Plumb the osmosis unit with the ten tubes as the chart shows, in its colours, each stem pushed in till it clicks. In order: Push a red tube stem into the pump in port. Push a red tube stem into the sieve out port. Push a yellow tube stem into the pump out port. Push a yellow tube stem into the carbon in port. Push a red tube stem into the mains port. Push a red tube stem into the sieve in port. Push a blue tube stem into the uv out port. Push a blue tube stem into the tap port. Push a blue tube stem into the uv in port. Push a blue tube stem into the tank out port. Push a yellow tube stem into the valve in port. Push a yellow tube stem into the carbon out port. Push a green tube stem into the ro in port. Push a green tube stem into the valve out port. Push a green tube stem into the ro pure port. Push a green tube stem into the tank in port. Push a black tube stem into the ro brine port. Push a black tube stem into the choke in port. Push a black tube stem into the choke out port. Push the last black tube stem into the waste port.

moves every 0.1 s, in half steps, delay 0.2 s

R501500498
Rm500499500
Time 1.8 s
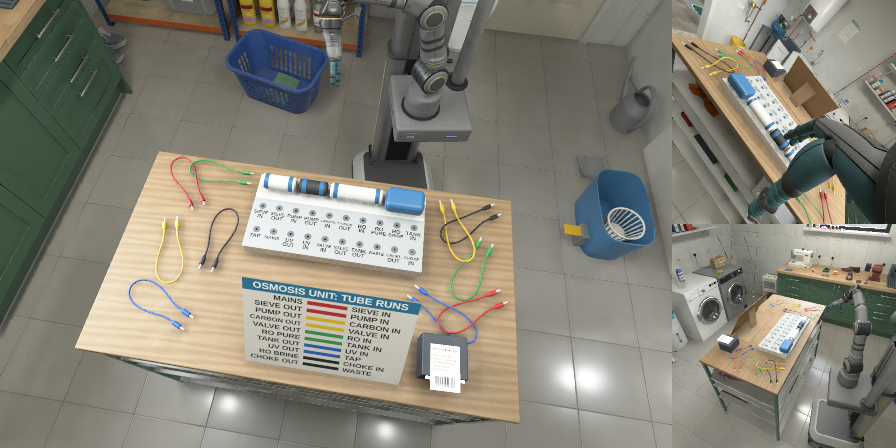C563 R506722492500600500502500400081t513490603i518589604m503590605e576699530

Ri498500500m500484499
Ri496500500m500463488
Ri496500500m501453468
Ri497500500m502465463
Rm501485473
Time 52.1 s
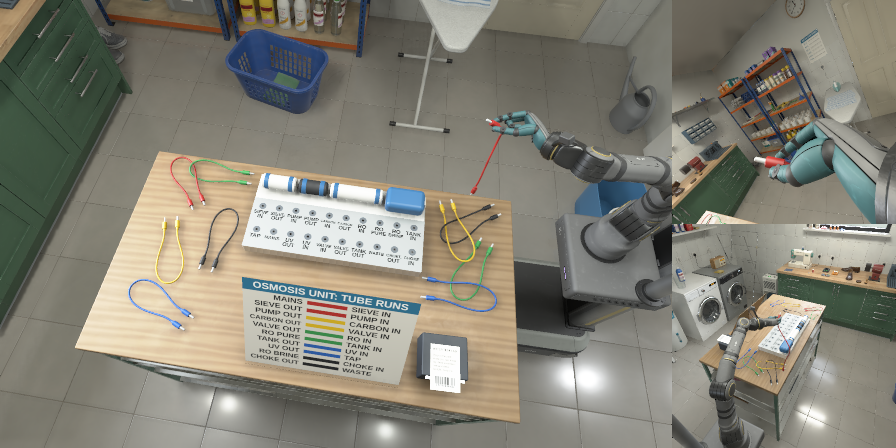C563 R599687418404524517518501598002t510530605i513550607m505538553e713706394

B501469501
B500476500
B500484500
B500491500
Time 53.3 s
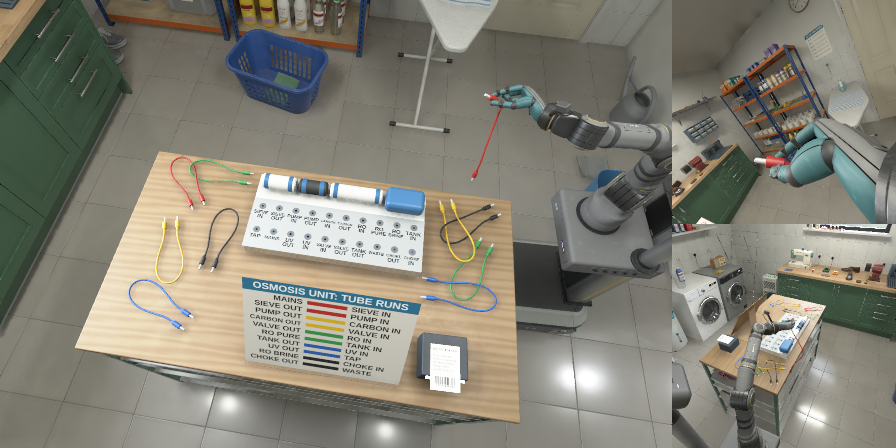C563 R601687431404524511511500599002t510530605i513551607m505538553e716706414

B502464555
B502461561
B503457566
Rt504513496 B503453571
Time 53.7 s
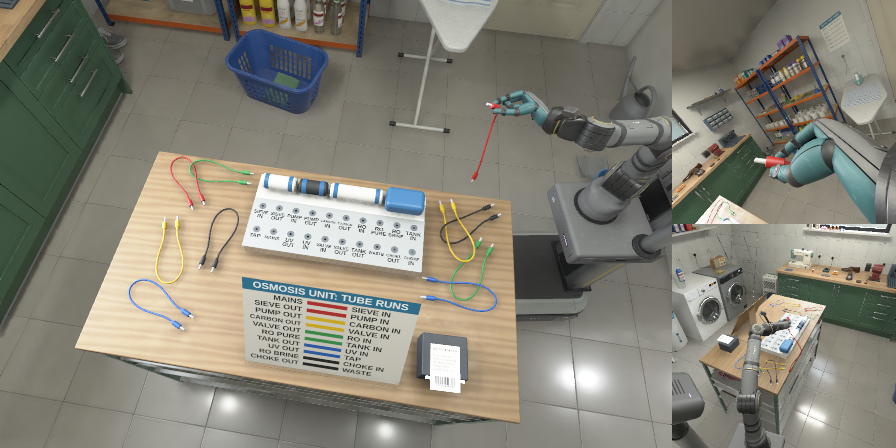C563 R601687424403524497497501600002t510530605i513551607m505538553e717706423

B503450576
B503448580
B504445584
B505443587
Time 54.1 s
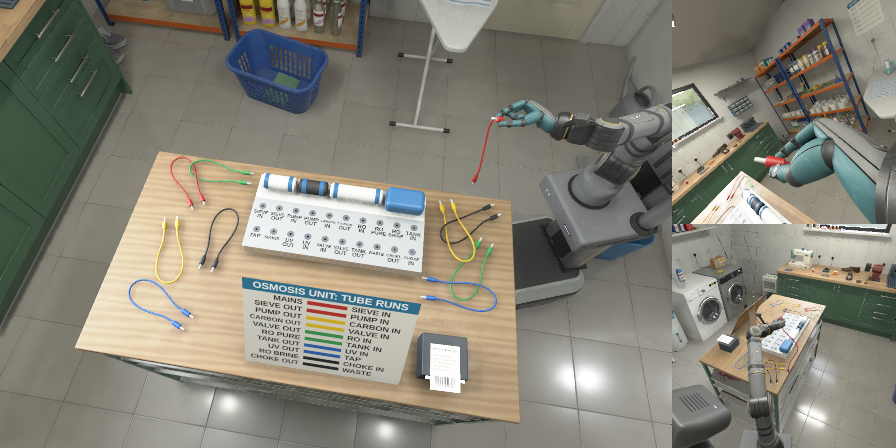C563 R603687414405524478478501597002t511530605i513551607m505538553e717706436

B505441590
B505441591
B505440592
B505439593
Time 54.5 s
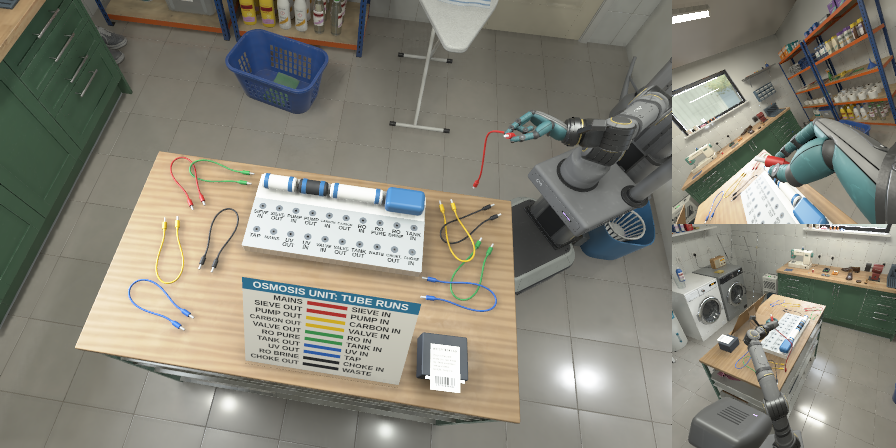C563 R607687402414524456455501589002t512530605i513551607m505538553e713706451

B505439593
B505440593
B505441591
Rt501513496i503485495 B505441590
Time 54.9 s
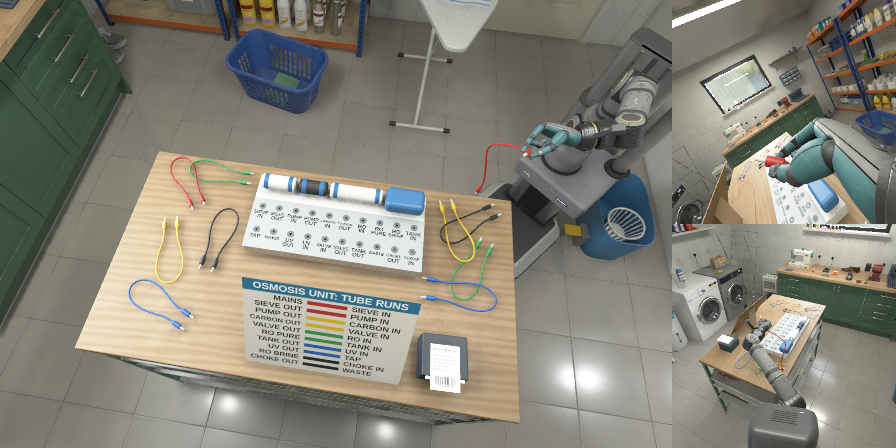C563 R615687391427524436434501575002t512530605i513551607m505538553e705706465

B505443587
B504445584
B504447581
B503450577
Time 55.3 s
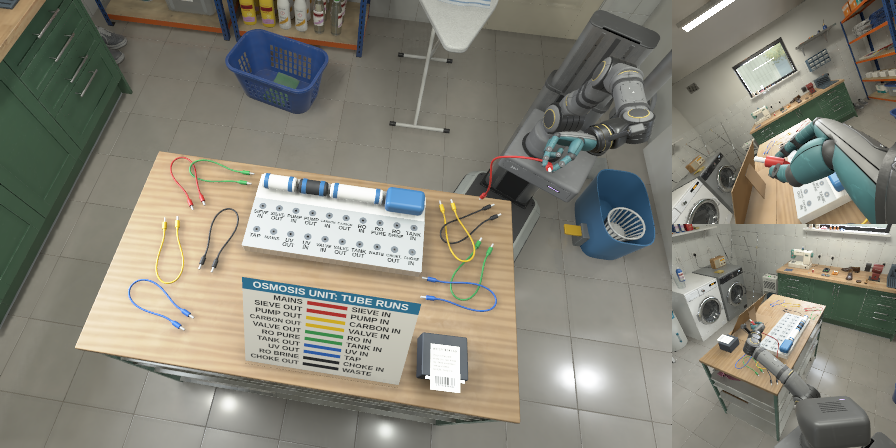C563 R625687383445524420417501556002t511530605i514550607m505538553e694706476

B503453572
B503456567
B503459562
B502463556
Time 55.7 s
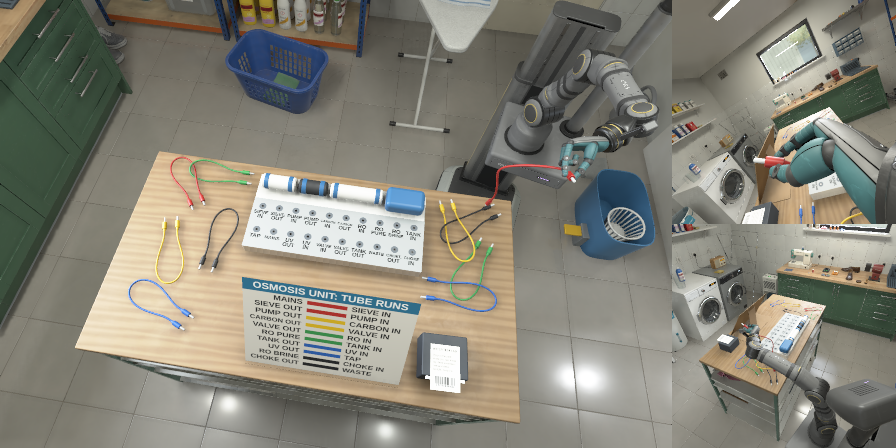C563 R635687378463524410407501538002t511530605i515550607m505538553e683706483

B501468550
B501472543
B501477536
Rt504513496i501486495 B501481529
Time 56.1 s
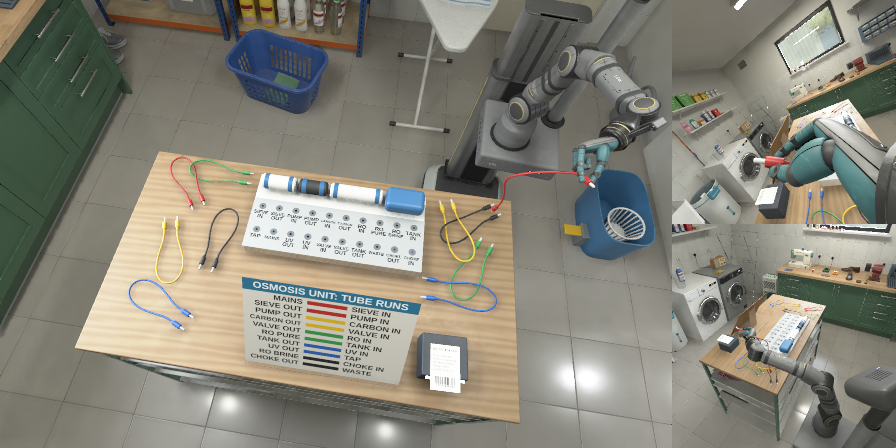C563 R643687375477524406403501523002t511530605i515550607m505538553e675706487

B500486522
B500490515
hold
hold
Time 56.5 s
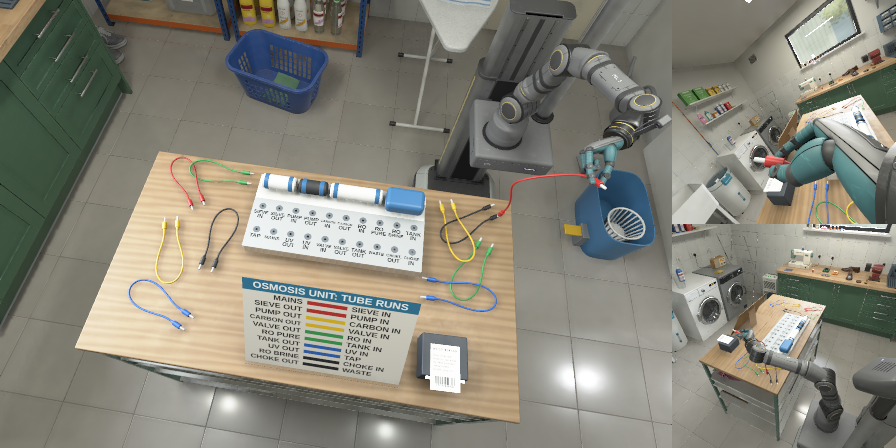C563 R647687374485524404401501516002t512529605i514550607m505538553e671706488

hold
hold
hold
hold
